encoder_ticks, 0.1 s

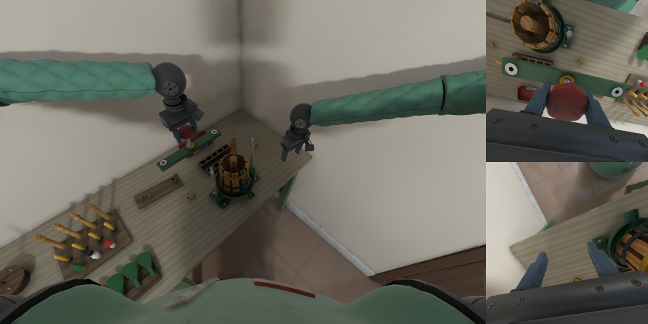R joints 93 46 -120 114 79 -64 36, 673 -206 224, 0 0 -100, -55 84 0, 68. L joints 94 53 -103 125 86 -80 116, 624 196 383, 0 0 -100, -69 73 0, 53. Torso joints 853. Base. Head 0 52. Camera 142 1 865, 61 0 -79, 0 -100 0
3106,2572,684,3340,2951,1325,2462,68,3119,2652,876,3473,3023,1134,3364,53,853,0,0,2048,2048,2639

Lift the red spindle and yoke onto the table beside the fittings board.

3110,2574,685,3343,2955,1322,2461,68,3125,2720,868,3485,3021,1132,3310,40,848,0,0,2048,2048,2637
